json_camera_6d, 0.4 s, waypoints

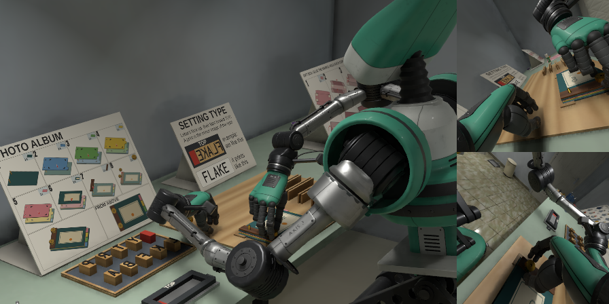R 107 188 1703, -1 95 30, -49 26 -83, 30, tips 15 24 124, 24 70 126, 6 70 126, -10 41 65, -22 40 58. L -42 182 1764, 32 70 64, -27 72 -64, 12, tips 15 -34 124, 21 -61 126, 4 -61 125, -12 -61 122, -28 -64 109. Base. Camera 1522, 0 -95 -31
{"right": {"position": [0.107, 0.188, 1.703], "rotation": [0.871, 0.153, -0.466, -0.491, 0.257, -0.833], "gripper": 0.030, "thumb": [0.015, 0.024, 0.124], "index": [0.024, 0.070, 0.126], "middle": [0.006, 0.070, 0.126], "ring": [-0.010, 0.041, 0.065], "little": [-0.022, 0.040, 0.058]}, "left": {"position": [-0.042, 0.182, 1.764], "rotation": [0.906, -0.031, -0.423, -0.275, 0.716, -0.641], "gripper": 0.012, "thumb": [0.015, -0.034, 0.124], "index": [0.021, -0.061, 0.126], "middle": [0.004, -0.061, 0.125], "ring": [-0.012, -0.061, 0.122], "little": [-0.028, -0.064, 0.109]}, "base": [0.000, 0.000, 0.000]}

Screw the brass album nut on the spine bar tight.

{"right": {"position": [0.104, 0.189, 1.705], "rotation": [0.945, -0.096, 0.313, 0.328, 0.282, -0.902], "gripper": 0.031, "thumb": [0.015, 0.024, 0.124], "index": [0.024, 0.070, 0.126], "middle": [0.006, 0.070, 0.126], "ring": [-0.010, 0.040, 0.066], "little": [-0.021, 0.039, 0.060]}, "left": {"position": [-0.042, 0.191, 1.767], "rotation": [0.905, -0.036, -0.424, -0.274, 0.713, -0.645], "gripper": 0.029, "thumb": [0.013, -0.017, 0.127], "index": [0.021, -0.061, 0.126], "middle": [0.004, -0.061, 0.126], "ring": [-0.012, -0.061, 0.122], "little": [-0.028, -0.064, 0.109]}, "base": [0.000, 0.000, 0.000]}
